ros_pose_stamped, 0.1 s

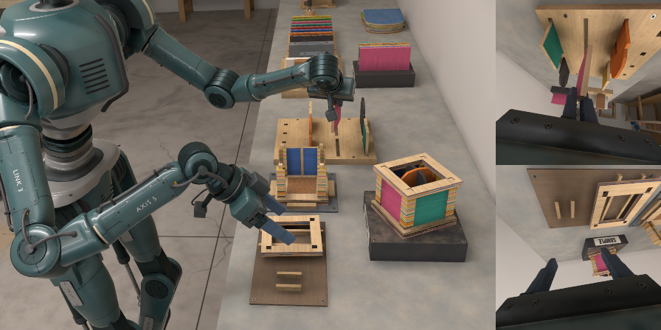R 553 -197 130, 63 28 -73, -40 92 0, 82. L 579 328 145, 5 72 -70, -100 7 0, 7. Base. Camera 759 -1009 758, -27 82 -51, 96 27 -6
right_pose: {position: {x: 0.5533, y: -0.1965, z: 0.1305}, orientation: {x: -0.189, y: 0.910, z: 0.078, w: 0.361}}
right_gripper: {position: 0.0820}
left_pose: {position: {x: 0.5795, y: 0.3279, z: 0.1446}, orientation: {x: -0.629, y: 0.672, z: 0.267, w: 0.284}}
left_gripper: {position: 0.0073}
base: {forward: 0.0000, left: 0.0000, turn_left: 0.000}

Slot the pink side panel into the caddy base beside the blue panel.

right_pose: {position: {x: 0.5535, y: -0.1967, z: 0.1308}, orientation: {x: -0.189, y: 0.910, z: 0.077, w: 0.362}}
left_pose: {position: {x: 0.5759, y: 0.3163, z: 0.1576}, orientation: {x: -0.571, y: 0.722, z: 0.243, w: 0.305}}
left_gripper: {position: 0.0003}
